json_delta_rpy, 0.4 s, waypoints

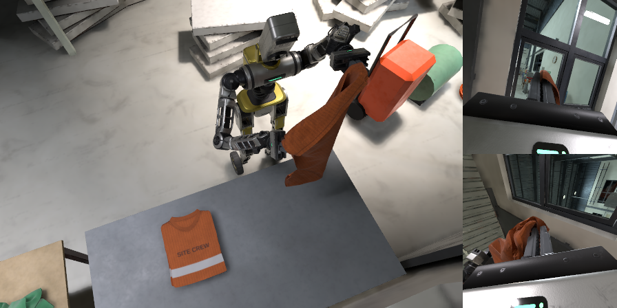R 591 -170 1432, 70 13 70, 71 -21 -67, 4. L 558 39 1726, 90 -19 39, -20 -98 0, 3. Base. Camera 1018 -526 2430, -44 13 -89, 35 94 -4

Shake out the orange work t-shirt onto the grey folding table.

{"right": {"position": {"x": 3.4, "y": -35.9, "z": 24.3}, "rotation": {"roll": 1.5, "pitch": 12.7, "yaw": 3.8}, "grip": 0.00}, "left": {"position": {"x": 7.0, "y": 16.2, "z": -35.2}, "rotation": {"roll": 1.0, "pitch": 4.4, "yaw": 0.1}, "grip": 0.00}}
